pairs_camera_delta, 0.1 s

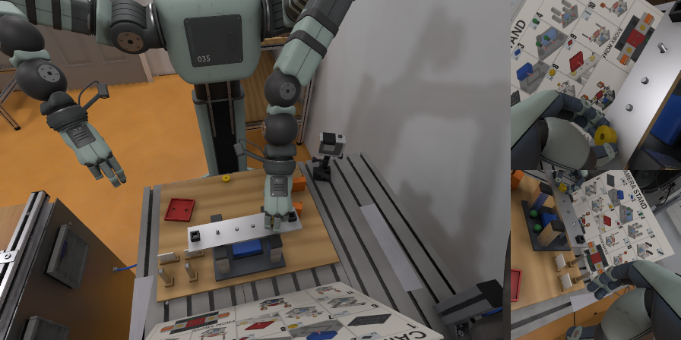R -302 6 544, -1 66 75, 67 56 -48, 44, tips 12 11 105, 20 68 106, 6 68 105, -8 34 55. L 36 108 568, 2 66 76, 2 -76 66, 15, tips 14 -26 104, 21 -55 106, 5 -53 105, -9 -34 50. Base. Camera 635, 0 -66 -75

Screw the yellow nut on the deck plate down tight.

R: position x=-1 y=+1 z=+0 rotation rx=+0.1 ry=+0.1 rz=+0.0 grip=+1 thumb thumb_x=+0 thumb_y=+0 thumb_z=+0 index index_x=+0 index_y=+0 index_z=+0 middle middle_x=+0 middle_y=+0 middle_z=+0 ring ring_x=+0 ring_y=+0 ring_z=+0 | L: position x=-1 y=+1 z=+1 rotation rx=+0.6 ry=+19.3 rz=+22.9 grip=-14 thumb thumb_x=-2 thumb_y=-5 thumb_z=-1 index index_x=-1 index_y=+3 index_z=-1 middle middle_x=+1 middle_y=+1 middle_z=+0 ring ring_x=+0 ring_y=-1 ring_z=-2 | base forward=+0 left=+0 turn_left=+0.0
